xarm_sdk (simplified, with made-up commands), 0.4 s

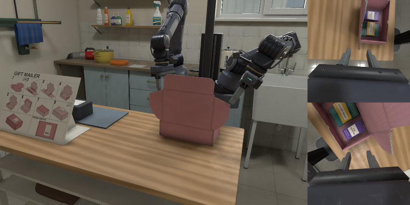R 495 -98 196, 6 13 -99, 91 -43 0, 45. L 593 225 228, -4 -46 -89, -100 4 3, 45. Base. Camera 1515 272 498, -88 -36 -32, -39 92 1
right.set_servo_cartesian([494.7, -98.2, 195.5, 179.8, -8.3, 64.9])
right.set_gripper_position(345)
left.set_servo_cartesian([592.6, 225.4, 227.6, 178.3, -27.2, -91.8])
left.set_gripper_position(349)
base.move(0.0, 0.0, 0.0)

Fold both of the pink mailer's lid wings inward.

right.set_servo_cartesian([552.6, -140.8, 235.2, 180.6, -7.7, 87.1])
left.set_servo_cartesian([592.8, 224.7, 227.9, 178.3, -27.3, -91.8])
